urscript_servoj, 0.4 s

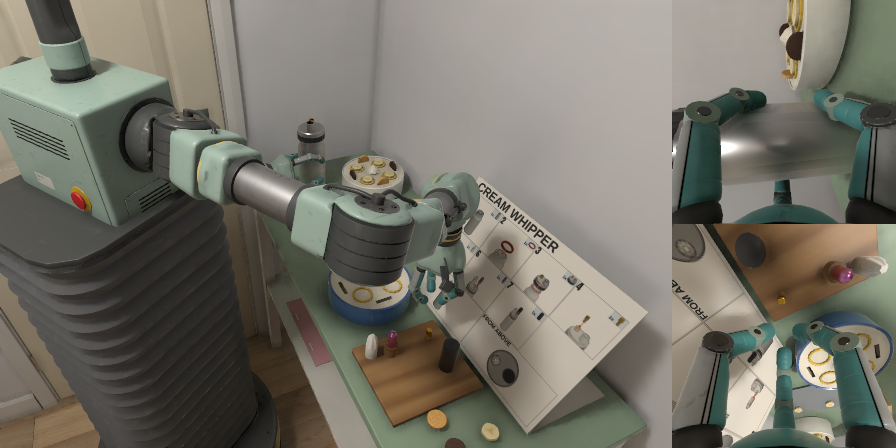R joints 73 104 -92 107 -116 84 71, 250 -601 134, 1 -1 -100, 4 100 -1, 23, tips 0 -20 146, 17 9 147, -17 10 146. L joints 22 4 -48 84 -31 -24 92, 598 -98 88, 86 -49 -10, -33 -39 -86, 77, tips 0 43 145, 30 -11 144, -55 -35 146. Torso joints 469. Base. Camera -393 -762 813, 67 40 -62, 52 -85 1
servoj([1.2777, 1.8209, -1.6019, 1.8637, -2.0287, 1.4676, 1.2326]) # right
rq_move(214) # right
set_thumb([0.000, -0.020, 0.146]) # right
set_index([0.017, 0.009, 0.147]) # right
set_middle([-0.017, 0.010, 0.146]) # right
servoj([0.3804, 0.0677, -0.8337, 1.4704, -0.5345, -0.4244, 1.6033]) # left
rq_move(116) # left
set_thumb([0.000, 0.043, 0.145]) # left
set_index([0.030, -0.011, 0.144]) # left
set_middle([-0.055, -0.035, 0.146]) # left
set_torso([0.469])
set_base([0.000, 0.000, 0.0000])

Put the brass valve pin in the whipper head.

servoj([1.2589, 1.8132, -1.6625, 1.7977, -1.9747, 1.3795, 1.1745]) # right
servoj([0.3755, 0.0637, -0.8274, 1.4680, -0.5465, -0.4164, 1.6055]) # left
rq_move(142) # left
set_thumb([-0.001, 0.030, 0.143]) # left
set_index([0.002, -0.014, 0.133]) # left
set_middle([-0.009, -0.006, 0.137]) # left
set_base([0.000, 0.000, 0.0002])
